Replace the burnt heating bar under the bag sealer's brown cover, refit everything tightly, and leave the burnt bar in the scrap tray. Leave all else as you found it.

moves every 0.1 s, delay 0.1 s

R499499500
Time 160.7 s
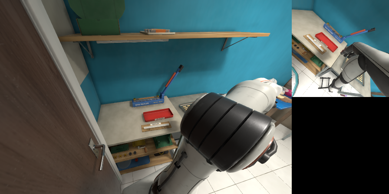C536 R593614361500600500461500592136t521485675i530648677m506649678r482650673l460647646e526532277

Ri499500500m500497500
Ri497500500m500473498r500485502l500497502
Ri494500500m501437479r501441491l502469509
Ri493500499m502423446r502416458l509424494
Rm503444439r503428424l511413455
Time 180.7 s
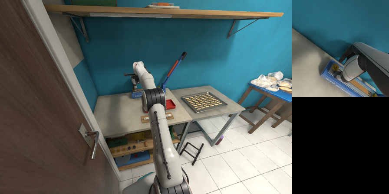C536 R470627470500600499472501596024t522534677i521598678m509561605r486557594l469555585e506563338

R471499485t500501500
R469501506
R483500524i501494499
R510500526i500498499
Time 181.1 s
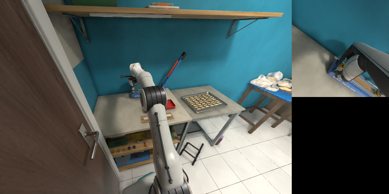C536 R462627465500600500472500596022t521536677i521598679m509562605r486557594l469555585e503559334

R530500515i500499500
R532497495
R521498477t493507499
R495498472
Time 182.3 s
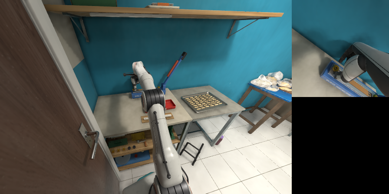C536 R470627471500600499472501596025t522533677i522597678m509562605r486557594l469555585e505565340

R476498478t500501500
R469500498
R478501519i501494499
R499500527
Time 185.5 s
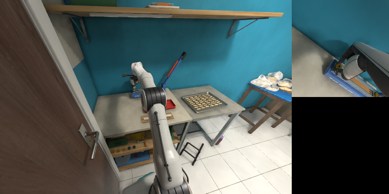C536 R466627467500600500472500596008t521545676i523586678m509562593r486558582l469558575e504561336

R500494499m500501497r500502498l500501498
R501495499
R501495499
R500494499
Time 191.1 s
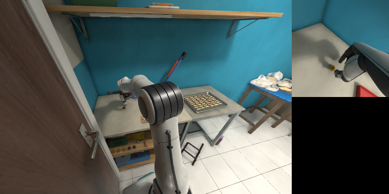C536 R451636422501600500473500596015t522540675i523593677m509562604r486557593l470556584e505538303

R540489529501501496500i499505501
R542491531501501496500
R540490529501501496500
R541490529502501496500
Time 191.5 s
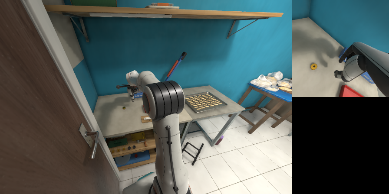C536 R468631434506600501474501597023t521535677i522597678m509562606r486557594l469556584e508539307

R540491529502501496500
R541490530502501496500
R540491529501502496500
R541490530502502496500
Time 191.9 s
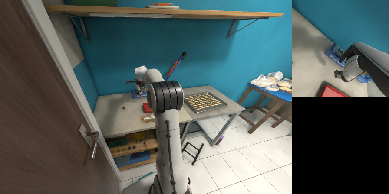C536 R486627447512599502476501597023t521535677i522597678m509562606r486557594l469556584e511543314

R541491529502501495500
R541491529502501495500
R540490529502501496500
R539490529502501496500
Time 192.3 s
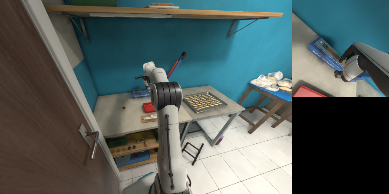C536 R504623460518598503478501597023t521535677i522597678m509562606r486557594l469556584e514548323

R540490529502501496500
R540491529502502496500
R537491527502502496500
R531492523502501497500
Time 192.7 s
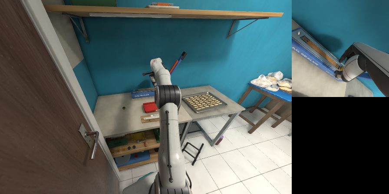C536 R522619473523597504480501598023t521535677i522597678m509562606r486557594l469556584e518557334

R524494517502500497500
R516496511
R509497506
hold
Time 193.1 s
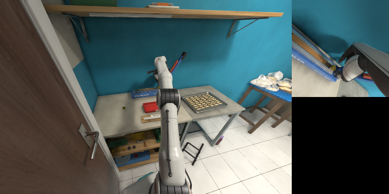C536 R531618480526596505480500598023t521535677i522597678m509562606r486557594l469556584e522566342

R500498500
hold
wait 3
R499498498
hold
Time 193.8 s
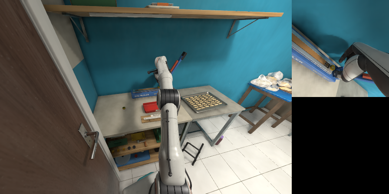C536 R532617481527596505480500598023t521535677i522597678m509562606r486557594l469556584e522567343

hold
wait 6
R499505499500501499500
R499513499
R498519499
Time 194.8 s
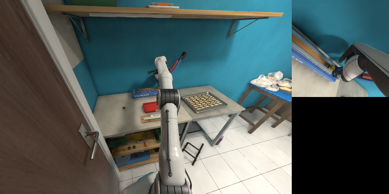C536 R532618481527596505481500598023t521535677i522597678m509562606r486557594l469556584e522567343

R499519500
R499515499
R502509497
R512502491
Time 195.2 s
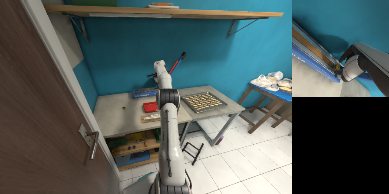C536 R531626481527596505481500598023t521535677i522597678m509562606r486557594l469556584e522566342

R517500485
R497498484
R473499490
R471500506i500493499
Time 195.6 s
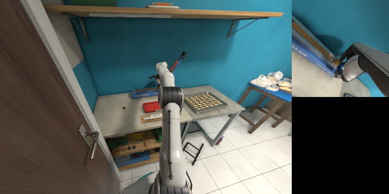C536 R535627477527596505481500598025t521535677i521601679m509562606r486557594l469556584e522560337

R483499521i501491499
R496499528500500500500i500497500
R514500521i500499500
R530499510i500501500
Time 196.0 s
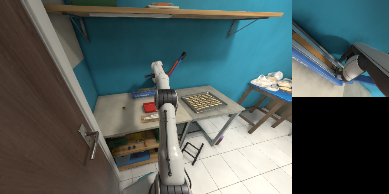C536 R527627482528596505481500598023t521535677i522597678m509562605r486557594l469556584e520570345

R530499495t496505499
R521500481t491510499
R508498473t495509499
R492497475t499502500
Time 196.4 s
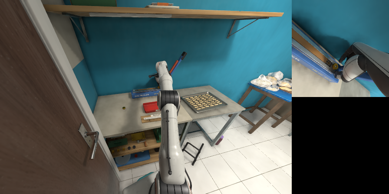C536 R536628482527596505481500598023t522535677i522597678m509562606r486557594l469556584e523568344

R473499483t500499500
R468500499
R477500516i501491499
R490499528
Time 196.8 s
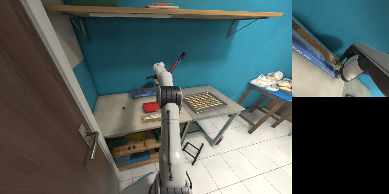C536 R529627476527596506481499598024t521536677i521601679m509562606r486557594l469556584e520560337

R506500525i500498500
R526500515i499500500
R533498500
R526501486t491507499
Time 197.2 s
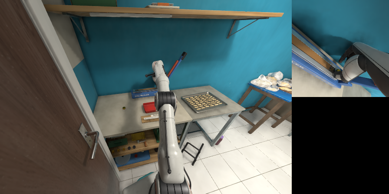C536 R530627486527596504481501598028t531530678i522597678m509562606r486557594l469556584e521575348

R513500477t492511498
R496498475t498503499
R477498481t499500500
R468499496t501498501
